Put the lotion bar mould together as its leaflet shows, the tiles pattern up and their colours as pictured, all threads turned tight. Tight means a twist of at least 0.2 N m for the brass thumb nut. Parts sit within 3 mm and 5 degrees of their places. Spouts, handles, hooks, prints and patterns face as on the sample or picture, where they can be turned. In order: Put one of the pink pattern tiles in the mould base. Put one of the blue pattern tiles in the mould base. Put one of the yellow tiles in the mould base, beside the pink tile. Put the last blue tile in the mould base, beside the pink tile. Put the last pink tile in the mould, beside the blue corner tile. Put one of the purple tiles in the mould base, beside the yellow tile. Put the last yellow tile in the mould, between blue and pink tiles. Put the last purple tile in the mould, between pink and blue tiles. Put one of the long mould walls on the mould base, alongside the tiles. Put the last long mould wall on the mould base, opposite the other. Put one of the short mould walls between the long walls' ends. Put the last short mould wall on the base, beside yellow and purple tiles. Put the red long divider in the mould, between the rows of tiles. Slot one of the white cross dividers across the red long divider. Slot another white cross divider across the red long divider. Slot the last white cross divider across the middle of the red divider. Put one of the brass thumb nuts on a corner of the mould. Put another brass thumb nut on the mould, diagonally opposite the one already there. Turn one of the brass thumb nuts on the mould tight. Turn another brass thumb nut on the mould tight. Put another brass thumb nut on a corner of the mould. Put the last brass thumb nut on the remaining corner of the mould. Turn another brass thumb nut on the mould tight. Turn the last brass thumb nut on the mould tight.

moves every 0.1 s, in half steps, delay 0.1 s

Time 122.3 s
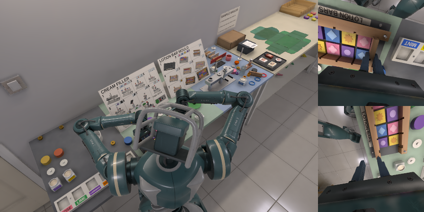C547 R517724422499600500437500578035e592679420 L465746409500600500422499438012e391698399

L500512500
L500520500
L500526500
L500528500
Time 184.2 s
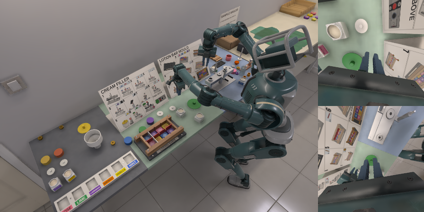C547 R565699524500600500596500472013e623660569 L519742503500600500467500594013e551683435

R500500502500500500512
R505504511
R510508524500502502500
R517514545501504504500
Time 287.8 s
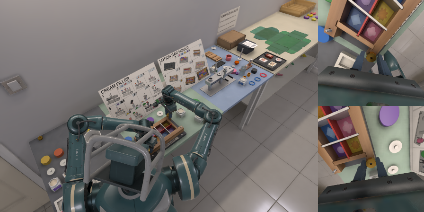C547 R500748456500600500442500582028e555693405 L469746395500600500595500468037e401664379

L500500500500398500500
L502500500500398500500
L500500500500398500500
L500500498500398502500e526466478
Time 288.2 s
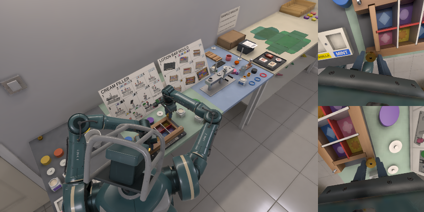C547 R500748456500600500442500582028e555693405 L469747396500600500590500544037e405658375

L500500498498398502500
L502500500500398500500
L500500500500404500500
L500500498500442500500
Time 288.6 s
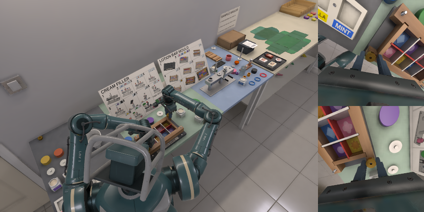C547 R500748456500600500442500582028e555693405 L469746395500600500534500594037e411651370

L500500500500480500500
hold
hold
R502500500500538500500 L500500500500502500486
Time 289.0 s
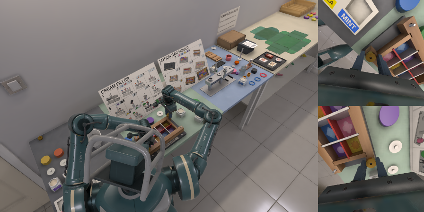C547 R500748456500600500442500582028e555693405 L469746395500600500526500597037e411651370

R502500500500578500500
R502500500500592500500
R502500500500592498500
R502500500500592498500e502494498
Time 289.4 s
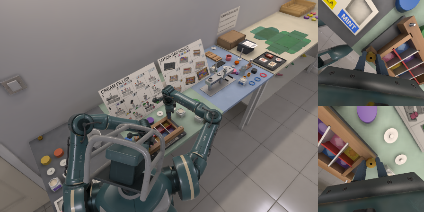C547 R500748456500600500502500600028e555693405 L469746395500600500526500596027e411651370

R502500500500586500500 L502500502500500500494
R502500500500554500500
hold
R502500498500504500500
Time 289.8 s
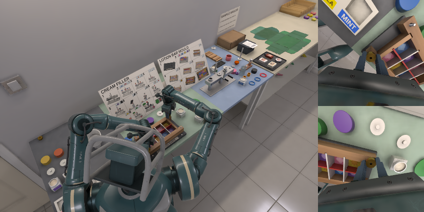C547 R500748456499600500542500591028e555693405 L469746395500600500526500596027e411651370

hold
hold
R502500500500538498500 L500500502500538500500
R502500500500578498500 L502500502500578500500
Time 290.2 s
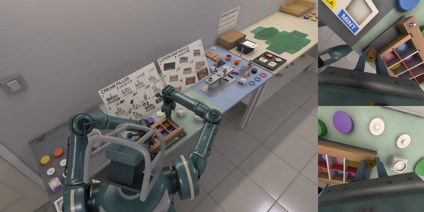C547 R500748456499600500552500585028e555693405 L469747395500600500537500593027e410652371

R502500500500590498500e500490498 L502498502500592500500
R502500498500590500500 L502498502500592498500
R502500498500592500500 L500498502500592498500
R502500498500586498500 L500498502500594498500
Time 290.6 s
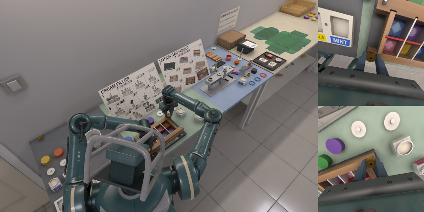C547 R500748456499600500595500532028e555692404 L469747395499600500588501547027e405658375

R502500498500552498500 L500498502500592498500
R502500498498518500500 L500498502500592498500
L500498502500592498500e484522512
L500498502500586498500
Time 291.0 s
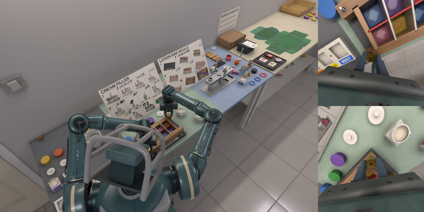C547 R500748456499600500600501509028e555692404 L469747395499600500598501478027e402664379

L500498502500552498500
R502500498500500500500 L498498502500518498500
hold
hold
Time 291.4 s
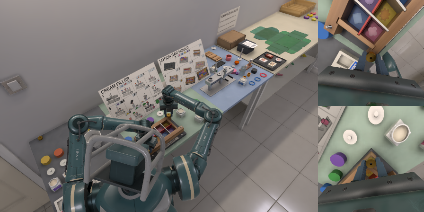C547 R500748456499600500600501509028e555692404 L469747395499600500589501455027e401666380

R502500498500538498500 L498498502500538498500
R502500498500578498500 L498496502500576498500
R502500498498590500500 L498496502500588498500
R502500498498590500504 L498496502500590498500
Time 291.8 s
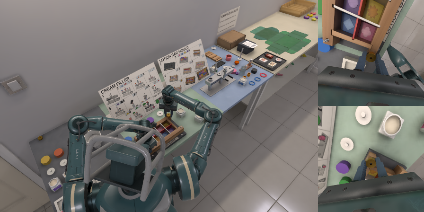C547 R500748456499600500593501464028e555691404 L469747395499600500560500420027e399669381

R502500498500592500500e498488500 L498496502500590498500
R502500498500586498500 L499496504500584498500
R502500498500552498500 L499496504500552498500
R502500500498520500500
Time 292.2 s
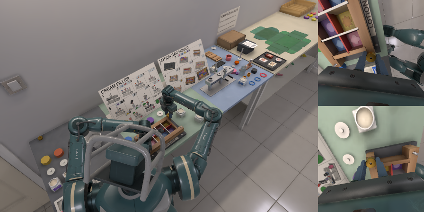C547 R500748456500600500560500420029e554690404 L469747395500600500508500400027e398674383

L497496505500502500500
hold
hold
hold
R504500501500502498510
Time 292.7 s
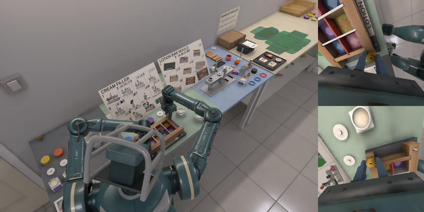C547 R500748456499600500558500419028e554690404 L469747395500600500506500400027e397674383

hold
hold
hold
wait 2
L499496504500538500500
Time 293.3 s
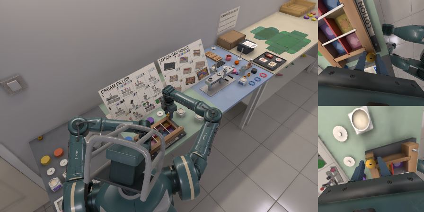C547 R501748456500600499558500418038e554690404 L469747395500600500506500400027e397674383

L499496504500576500500
L497496505500588500500e495512503
L497496505500590500500
L497496507500590500500
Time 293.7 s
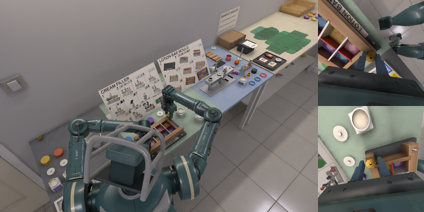C547 R501748456500600499558500418038e554690404 L469747395500600500454500411027e396678384

L497496507500584500500
L497496507500552500500
L499496506500518500500
hold
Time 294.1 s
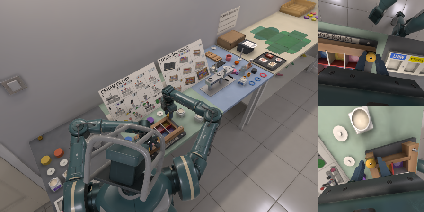C547 R501748456500600499558500418038e554690404 L469747395500600500417500444027e396680385

hold
L499496506502538500500
L497496507502576500500
R500500500 L499496506500588500500
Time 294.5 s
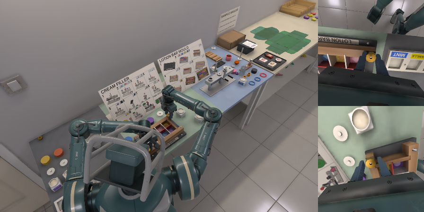C547 R501748456500600499558500418038e554690404 L469747394500600500407500463027e396682385

L500496508500590500500e498510502
L500496508502592498500e496506501
L500496508502586498500
L499496506502556500504
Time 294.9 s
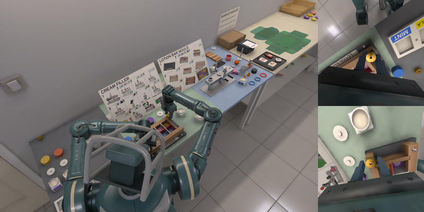C547 R501748456500600499558500418038e554690404 L469747395500600499404500528028e395685386

hold
hold
hold
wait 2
L496496499500502500510
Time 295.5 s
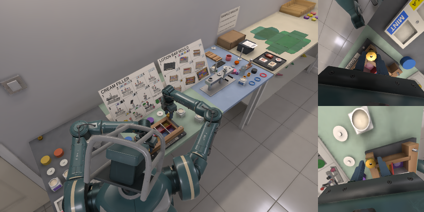C547 R501748456500600499558500418038e554690404 L470747395500600500410500543028e395685386

hold
hold
hold
L502500500
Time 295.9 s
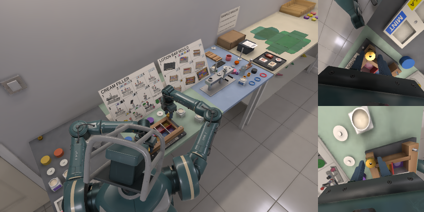C547 R501748456500600499558500418038e554690404 L469747395500600500410500544039e395685386

hold
hold
hold
R498492498500498500503 L496492499500500500503
R493482497502496500500 L491484498500498500500
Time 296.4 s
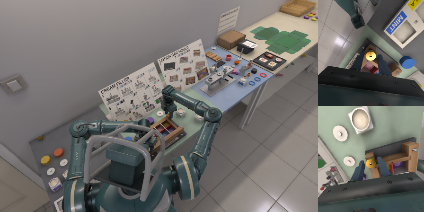C547 R501748456500600499558499418039e554690404 L469746395500600500410500544040e395684386

R479474490504484499500 L474480496502494500500
R461474482503472497500 L455480494504492499500
R438482473505456495500 L430484491506488499500
R420488465509442494500 L413492487506484499500
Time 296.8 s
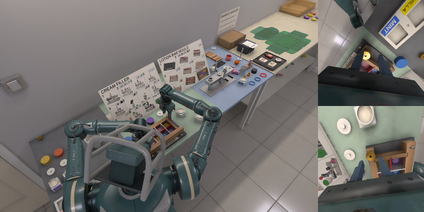C547 R494742453501600502570501429041e551687406 L462742394501600502408500540042e384682382

R411494461511434493500 L404496485508482498500
R409498459511430495500 L402500485508482500500
R405500460512430497500 L400500484508482500500e407498443
R402500459510430498500 L400500484506482501500e407496433
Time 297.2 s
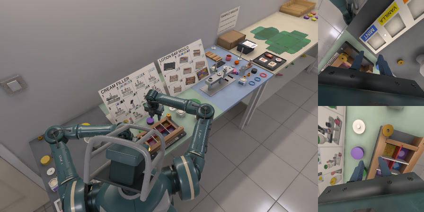C547 R475741444502599512596501473041e541685409 L440742391501600508404499527042e363681372

R402500457510430500500 L398500486506482499500
R402500457513430501500 L398500486508482498500
R402500459513430503500 L400500484508482500500
R400500457511430504500 L400500484508482500500
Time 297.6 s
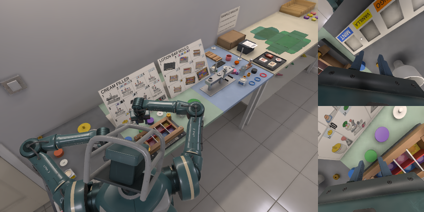C547 R453741435494598520596501527041e529685412 L418741387501599515401499513042e344684353

R399500455510430506500e448502506 L400500486506482501500
R399500455508430508500e448504504 L399500488506482501500
R401498455508430508500 L403500498508482500500
R403502454507432511500 L405500507508482500500
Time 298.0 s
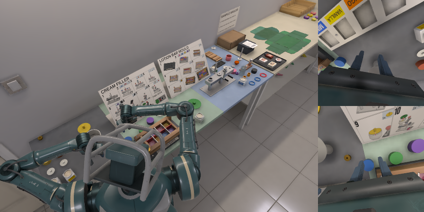C547 R431741424478596519568501573041e516686413 L395741384499598520400499499042e332690329

R414512458506438509500 L404498522506482501500
R431520467506450507500 L407498534506482501500
R454528478503466505500 L409500539507482503500
R472532486501480504500 L407500542507482505500
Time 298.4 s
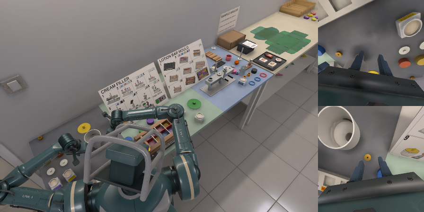C547 R413744416466593511531501595041e506692413 L374741389496597525401500486042e330695316

R488528494500492502500 L407498544507482505500
R498518498 L405498544509480504500
R500508500 L404498545509480504500e501498494
L405498542507482505500e500494500
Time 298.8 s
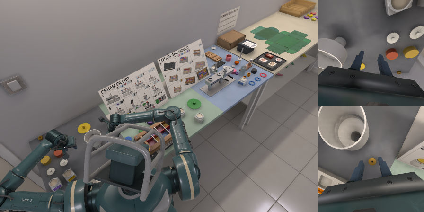C547 R411749414464593509526500597041e505695413 L353741399490595530404499471042e329696313

L405498544507482505500
L405500544509482502500
L405498544509482502500
L407498542507482505500
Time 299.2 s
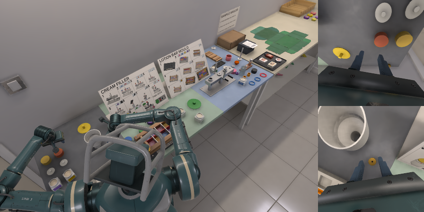C547 R411749414464593509526501597041e505695413 L331741408483593533409499458042e330696316

L407500544507482505500
L406500546509482504500
L407500544509482504500
L409502543509482504500
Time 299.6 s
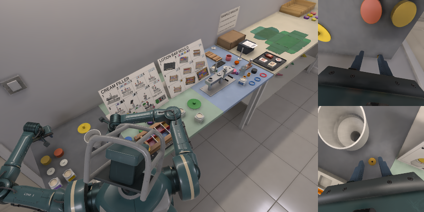C547 R411749414464593509526501597041e505695413 L310741417476590535416499446042e331695324

L416510546507486503500e514496552
L430520543504490501500
L447526537504494501500
L467530526502496502500
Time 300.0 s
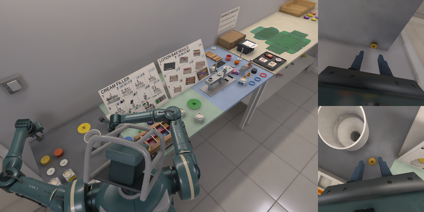C547 R411749415464593509526501597041e505694413 L292744426471589536422500438042e334696336

L485522516
L494514510
L499508504
hold
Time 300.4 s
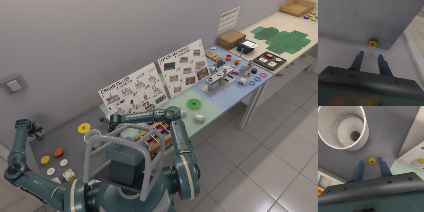C547 R411749414464593509526501597041e505694413 L288748429470588536422499437042e335697340

hold
hold
R500504500500498500500 L502504500
R500510500500496500500 L502510498
R500520500500494500500 L500520498
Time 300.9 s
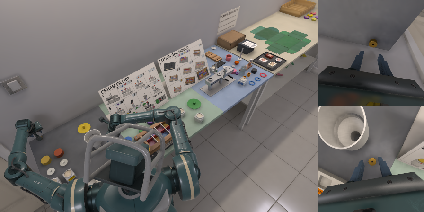C547 R411750414464593509525501597041e505695413 L288749429470588537422500437042e335698340

R500528500500494500500 L500526498
R500534500500494500500 L502532500
R500534500 L502534500
R500530500 L502530500
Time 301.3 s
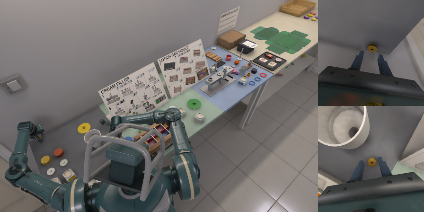C547 R411756414463593507520501598041e506699413 L288755429470588536422499437042e335700340

R500524500 L500524498
R500516500 L500516498
R500510500 L500508500
hold
